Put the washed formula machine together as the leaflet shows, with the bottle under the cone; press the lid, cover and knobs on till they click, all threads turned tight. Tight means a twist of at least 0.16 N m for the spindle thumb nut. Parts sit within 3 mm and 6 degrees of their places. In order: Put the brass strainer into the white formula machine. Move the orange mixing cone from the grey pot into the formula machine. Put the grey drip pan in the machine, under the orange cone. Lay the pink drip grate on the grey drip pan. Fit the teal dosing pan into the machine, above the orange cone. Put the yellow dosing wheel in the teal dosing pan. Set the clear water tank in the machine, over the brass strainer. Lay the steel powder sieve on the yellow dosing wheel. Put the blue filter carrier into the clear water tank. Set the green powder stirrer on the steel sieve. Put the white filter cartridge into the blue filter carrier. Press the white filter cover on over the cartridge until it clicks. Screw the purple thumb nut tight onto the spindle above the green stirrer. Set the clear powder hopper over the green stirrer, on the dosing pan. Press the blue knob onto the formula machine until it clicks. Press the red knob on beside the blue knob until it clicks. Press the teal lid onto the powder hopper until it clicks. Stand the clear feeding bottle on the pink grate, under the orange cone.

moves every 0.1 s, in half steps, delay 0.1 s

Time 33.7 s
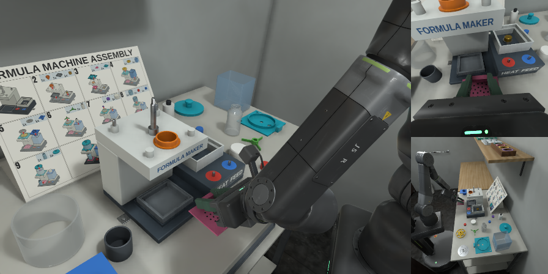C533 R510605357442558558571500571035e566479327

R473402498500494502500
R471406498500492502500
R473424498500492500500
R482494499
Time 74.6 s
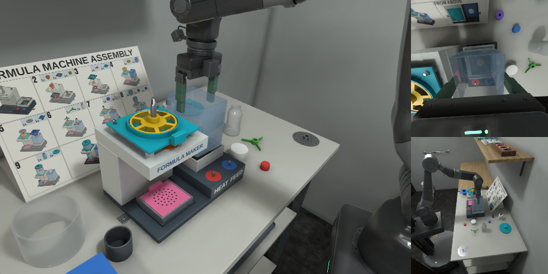C533 R502580410500600494566505575099e567480361

R501498508
R503500504502500500500
R502502498506500499500
R501504492510502500500
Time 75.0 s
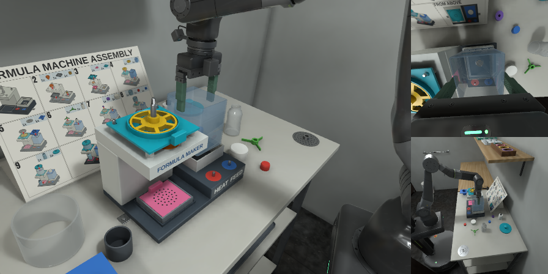C533 R502580411500600494566505575099e567480362

R502506490510500500500
R503512491506500499500
R501514496
R502510498
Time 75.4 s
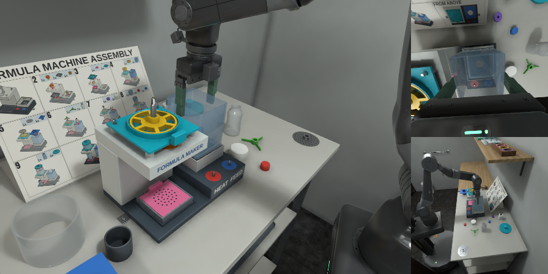C533 R502582409500600500566500575099e567480359

hold
hold
hold
R502498500500500500510
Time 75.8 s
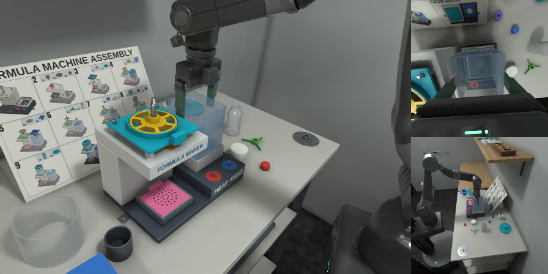C533 R502583409500600500567500575099e567480360

hold
hold
hold
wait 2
R500476498
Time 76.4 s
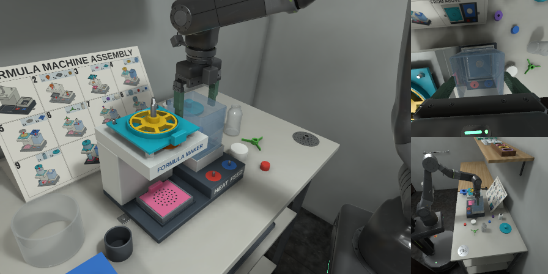C533 R502583409500600500567500575109e567480360

R506454501500500500460
R530444514500500500460
R557450528500500500460
R579468539
